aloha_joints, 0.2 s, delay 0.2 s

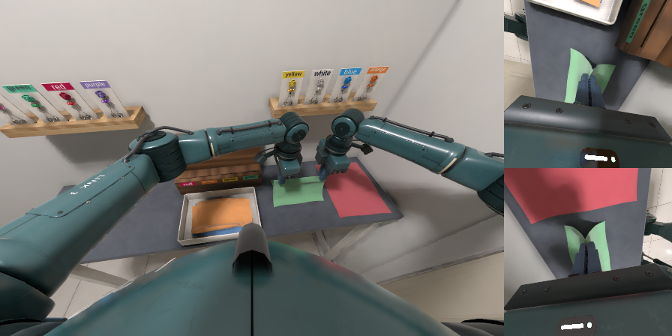R joints 69 48 -78 95 76 -88 -51, 480 -244 93, -1 0 -100, -99 -12 0, 3. L joints 75 -5 -86 67 73 -89 -10, 460 -99 96, 1 0 -100, 99 15 1, 2. Torso joints 377. Base. Head 0 48. Camera 108 0 544, 67 0 -74, 0 -100 0
[1.305, -0.092, -1.496, 1.174, 1.277, -1.553, -0.166, 0.02, 1.210, 0.840, -1.362, 1.663, 1.333, -1.531, -0.893, 0.03, 0.377, 0.000, 0.000, 0.000, 0.000, 0.836]

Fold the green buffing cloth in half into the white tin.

[1.385, -0.069, -1.457, 1.242, 1.345, -1.626, -0.130, 0.00, 1.280, 0.851, -1.318, 1.714, 1.393, -1.633, -0.861, 0.00, 0.377, 0.000, 0.000, 0.000, -0.001, 0.833]
